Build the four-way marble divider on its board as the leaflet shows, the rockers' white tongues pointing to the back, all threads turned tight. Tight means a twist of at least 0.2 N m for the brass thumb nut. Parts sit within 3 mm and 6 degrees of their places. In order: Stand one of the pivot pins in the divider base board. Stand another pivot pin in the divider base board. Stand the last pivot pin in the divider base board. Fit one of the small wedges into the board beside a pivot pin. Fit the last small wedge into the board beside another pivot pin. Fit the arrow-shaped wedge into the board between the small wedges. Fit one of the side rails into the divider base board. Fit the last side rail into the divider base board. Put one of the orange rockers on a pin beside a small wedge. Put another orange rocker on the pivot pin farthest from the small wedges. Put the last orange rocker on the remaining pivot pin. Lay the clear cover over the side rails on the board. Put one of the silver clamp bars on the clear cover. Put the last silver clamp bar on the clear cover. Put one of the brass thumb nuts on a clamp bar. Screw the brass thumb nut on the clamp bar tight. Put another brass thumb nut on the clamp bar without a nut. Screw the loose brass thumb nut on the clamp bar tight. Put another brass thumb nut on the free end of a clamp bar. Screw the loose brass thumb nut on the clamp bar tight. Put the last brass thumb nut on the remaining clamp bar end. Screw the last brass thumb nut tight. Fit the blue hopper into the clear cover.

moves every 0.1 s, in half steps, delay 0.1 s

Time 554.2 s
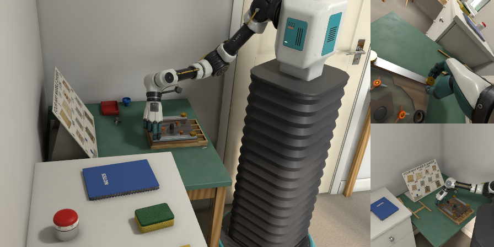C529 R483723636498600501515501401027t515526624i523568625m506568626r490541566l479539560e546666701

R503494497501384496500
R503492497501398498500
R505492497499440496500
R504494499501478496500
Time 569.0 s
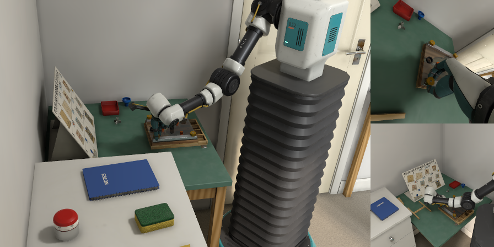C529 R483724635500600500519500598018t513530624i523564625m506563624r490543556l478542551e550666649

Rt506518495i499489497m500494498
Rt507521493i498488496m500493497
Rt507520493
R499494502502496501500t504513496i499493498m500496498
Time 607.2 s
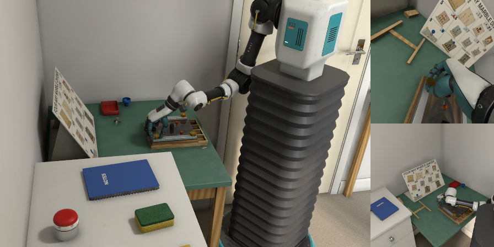C529 R483724635500600500401500483018t515531624i524562625m507565625r490540565l478539559e573679686

R500498500500510500500t504538482i497483493m499482492r500500497l501501497
R500498500500518500500t505541479i497481492m500480491r500500497
R499498502500528500500t506542477i497479491m499479490r500500497l500500498
R499498502502538501500r500500497l500500498
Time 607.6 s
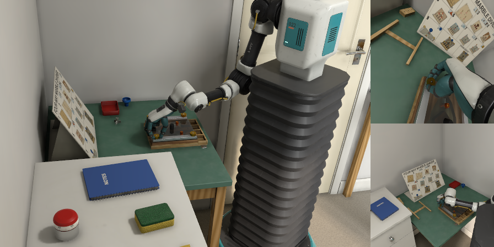C529 R483724634500600499400500492017t513531624i522562625m507565625r490540561l479540555e573680684

R499498504502544501500i498480492l500500498
R498498506502550501500t510542477r500501497l500501498
R498498508502550501500
R498496508503546499500
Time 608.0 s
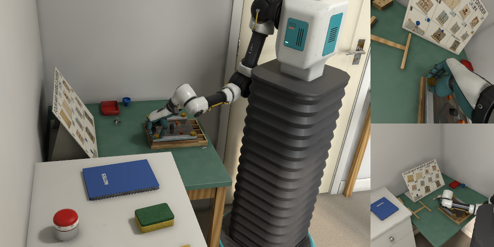C529 R483724634500600499402500521014t509533623i524560625m502563624r490541558l479541553e573680677

R499496508503530499500t515541477r500501499l500501498
hold
R501496509502506501500t519542477r499501499
hold
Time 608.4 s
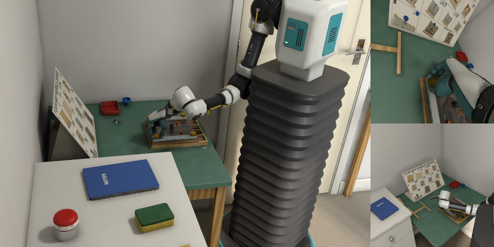C529 R483724634500600499407501536013t506533623i524558624m502564624r490542557l478542551e572679672

hold
Rt520542477i496483492r500501499
R501496509502512501500
R501496511502528501500t521542476
R501496511502532501500
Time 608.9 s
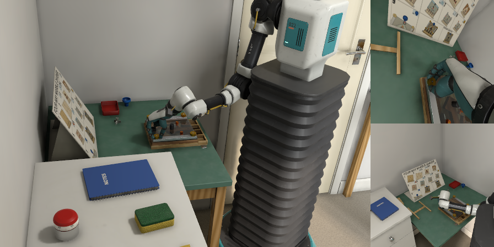C529 R483724634500600499408500539013t506533623i525558624m502564624r490543556l478542551e572679672

R501496509502522501500t522543475i495482491m503479489
hold
R503496511t524542475
hold
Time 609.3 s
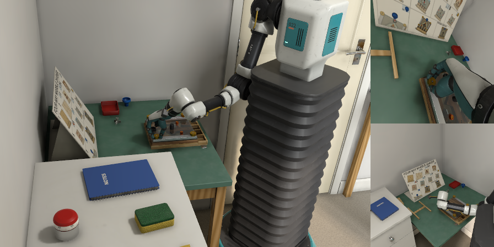C529 R483724634500600499413500550013t505533623i525558624m509565625r490543556l478542550e571679669

Rt517534485i496483493m495482491
Rt504513497i499493498m497494498
R500494500t497500500i501499500m499502501
Rt497498499i501502499m501504500
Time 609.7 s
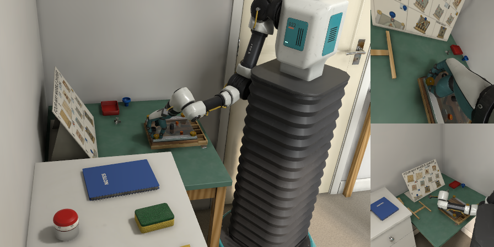C529 R483724635500600499414500551016t509531624i525561625m509564624r490543556l478542550e571679669

Rt498497499i500504500m501506500
Rt504491500i499510500m499509500r500498504l500499504
Rt507492501i498508501m497504501r500499503l500499503
Rt507496501i498504501m497500501r500498506l501498506
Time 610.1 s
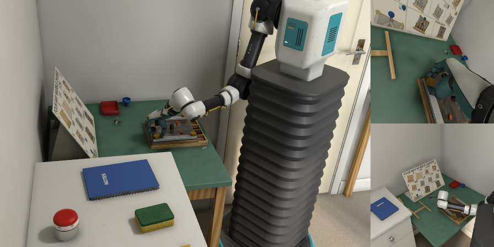C529 R483724636500600500414500552026t507527623i526566625m510570625r490542556l478541551e571679669

Rm498498500l500500503
Rt502501500l500500503
R501498498t502501500r500500502l500500502
Rr500500502
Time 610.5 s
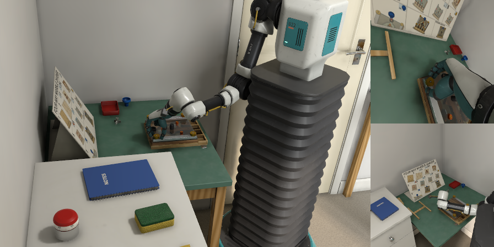C529 R483724635500600500414500552033t513523624i524570626m507570625r490540562l478540556e571679669

Rr500500502
Rr500500502l501500501
Rr500500502
hold
R498482508t500491500i500510500m500509500l500499501
R491456520503496499500
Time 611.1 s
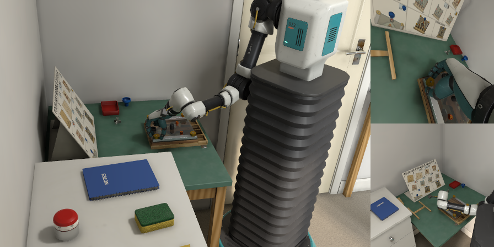C529 R483724635500600500414500552032t515523624i524570626m507570625r490540566l479540559e571679669

R478448549503488499500
R461466586505478497500
R449486618508472496500
R446494628508468496500
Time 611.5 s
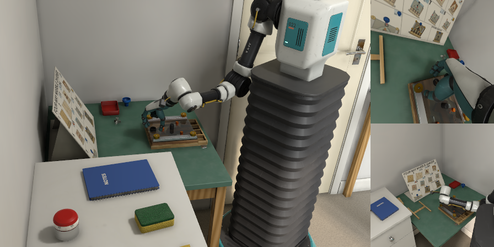C529 R478717644501600502411500545050t515514624i524580626m507579625r490540566l478539560e566678679

R446496626507468498500
R448496622507468498500
R445494623507468498500
R446494621506468500500
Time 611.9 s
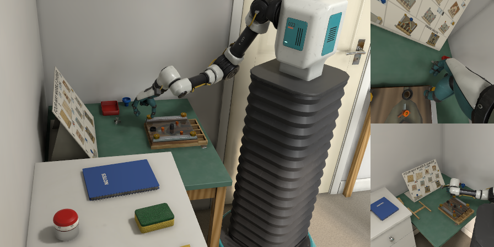C529 R467717670502600507403500524051t515514624i524580626m507579625r490540566l478539560e556669708

R447496624508468501500
R446498626508468501500
R445496625508468501500
R445496623506470500500
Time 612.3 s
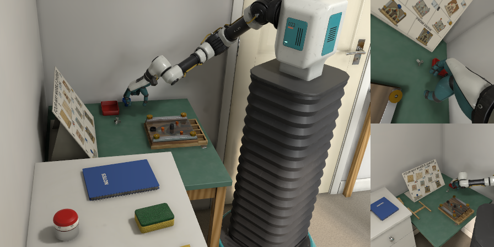C529 R456717695501599513400500502051t515514624i524580626m507579625r490540566l478539560e548649731

R448494620506470502500
R454496609506472502500
R463502589505478504500
R474512559505486504500
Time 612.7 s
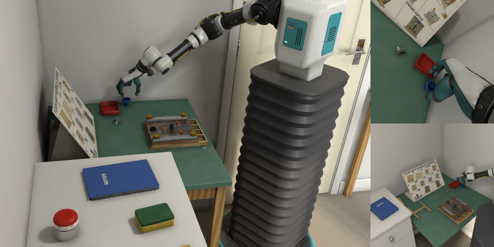C529 R445717720498599517402501481051t515514624i524580626m507579625r490540566l478539560e541635738

R487514534504492501500
R497508510
hold
hold
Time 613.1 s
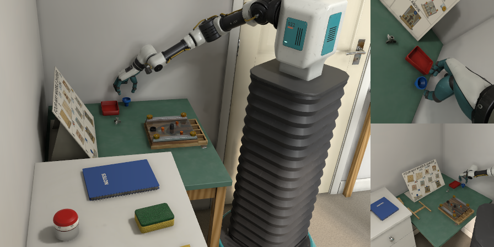C529 R441719729495598518403500474051t515514624i524580626m507579625r490540566l478539560e540638735

hold
hold
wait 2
R505494497
hold
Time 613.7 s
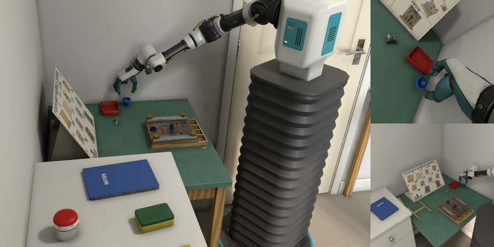C529 R441719728495598518403500474051t515514624i524580626m507579625r490540566l478539560e540638734

hold
hold
R503518497
R504540495
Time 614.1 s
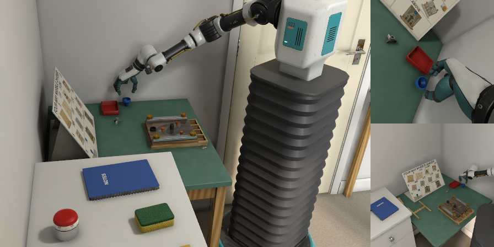C529 R441719728495598519403500474051t515514624i524580626m507579625r490540566l478539560e540638735

R504550493
R502536494
R503520497
hold
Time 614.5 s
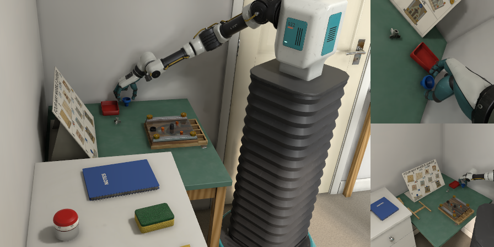C529 R441729728496598518403500474051t515514624i524580626m507579625r490540566l478539560e541647728

hold
hold
hold
Rt500506500i500495500m500495500
hold
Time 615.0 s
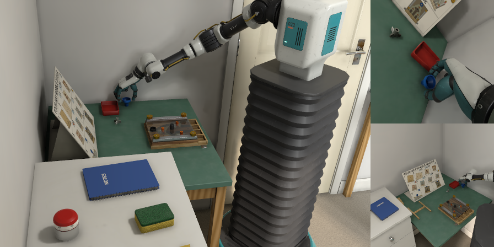C529 R441729728495598518403500474050t515514624i524580626m507579625r490540566l478539560e541648727

Ri500495500m500495500
Rt500504500i500494500m500495500
Rt500503500i500494500m500495500
Rt500499500i500494500m500495500
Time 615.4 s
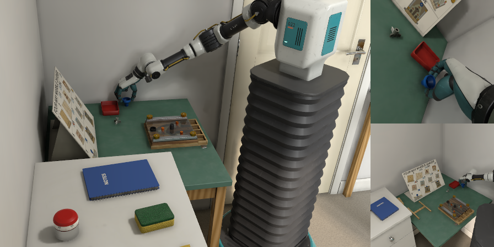C529 R441729728495598519403500474038t515520624i524573626m507573625r490540566l478539560e541648727

Rt500503500i500498500m499500500
Rt501508499i500498499m499499499r500500498l500501498
Rt501513498i499497499m500498499r500500497l501500497
Rt501511498r500500497l501501497
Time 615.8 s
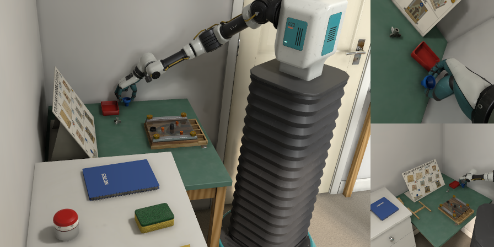C529 R441729728495598519403500474036t515520624i524572626m506572625r490540565l478539558e541648727

Rt501510498i499493499m500495499r500500497l501501497
Rm500494499r500500497
Rr500500497l500500498
Rr500500497l500500498
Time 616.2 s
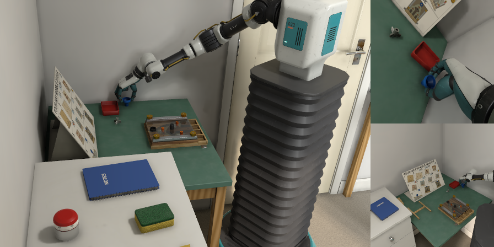C529 R441729728495598519403500474035t515521624i524571626m506571625r490540561l479540555e541648727

R504478493
R506450483m500496499r500501497l500501498
R512440451
R523456409
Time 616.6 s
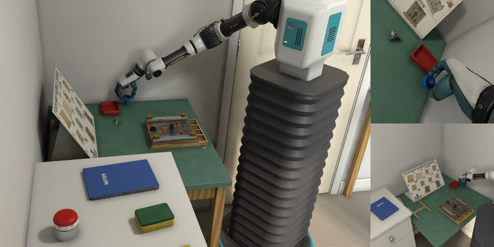C529 R442724726495598519403500474035t515521624i524571626m506571625r490541558l479541553e541645730

R531478378500488500500t500511498r500501499l500501499
R531488371500468500500
R529492379500446500500
R527494391498430499500r499501499
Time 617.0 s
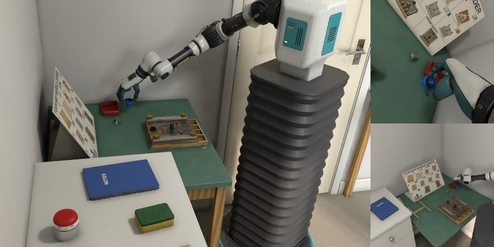C529 R447720704492598518408500461035t515521624i524571626m506571625r490541557l478542551e544644733

R531492399498420499500
R535488404498418499500
R537484405498416499500
R542480402498414499500
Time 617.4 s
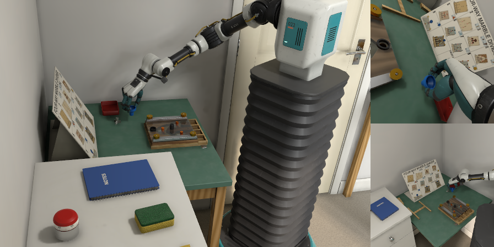C529 R453719683485598512440500420035t514521624i524571626m506571625r490542556l478542551e542645731

R547478402500412500500
R555478402500408500500
R561482410498410499500
R572488435499416497500
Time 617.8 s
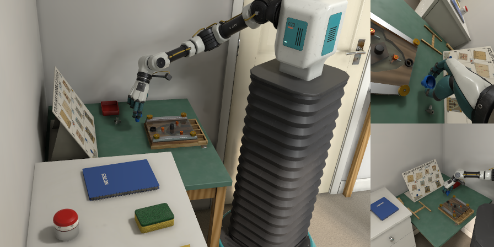C529 R462715664480598501497501400035t514521624i524571626m506571625r490542556l478542551e538646726

R578496462499428497500
R571500483499450497500
R557500493499470497500
R532500498
